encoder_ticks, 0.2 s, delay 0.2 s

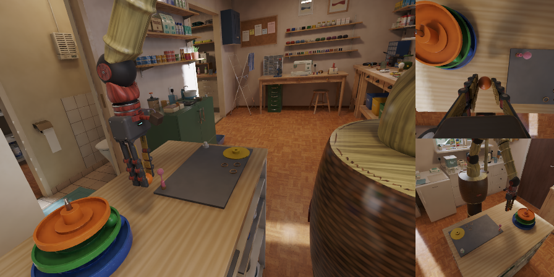R joints -13 26 34 85 -1 36 0, 606 132 171, 0 -1 -100, 23 -97 1, 33. Torso joints 412. Base. Camera 174 428 458, 53 -76 -37, -84 -54 -10
1899,2339,2432,3014,2038,2454,2052,33,412,0,0,2048

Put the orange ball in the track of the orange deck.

1814,2398,2390,2929,2044,2517,2119,24,412,0,0,2048
